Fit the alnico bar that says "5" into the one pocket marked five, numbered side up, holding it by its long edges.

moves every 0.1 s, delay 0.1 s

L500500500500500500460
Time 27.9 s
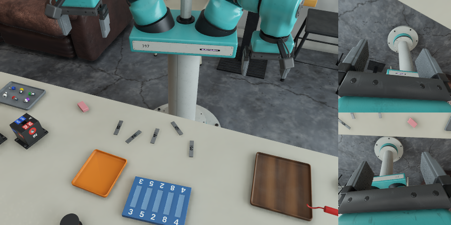C546 R446596416500600501401500512094 L564620404500600499401500513094

L494502499499499500460
L484506498498498500460
L472511497496496499460
L461515495494493498460
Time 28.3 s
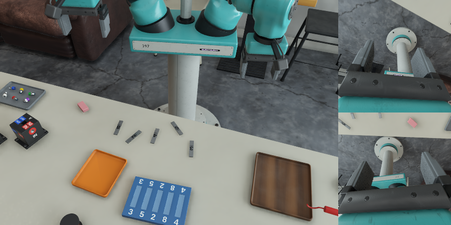C546 R446596416500600501401500512094 L559622403500600497401500511070

L455517494493492498461
L453520495493491499500
L456520495492491499500
L455522494491491499500
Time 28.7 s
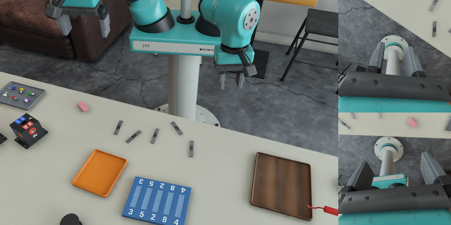C546 R446596416500600501401500512094 L536631401504599485400504496029

L457523494490490499500
L458525495490489498500
L461525495490488498500
L464527494489487498500
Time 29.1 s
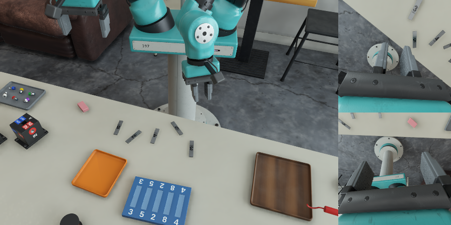C546 R446596416500600501401500512094 L520640399510596474402505481026

L471527495488488498500
L476529496488488499500
L483525497489489499500
L489522497491490499500
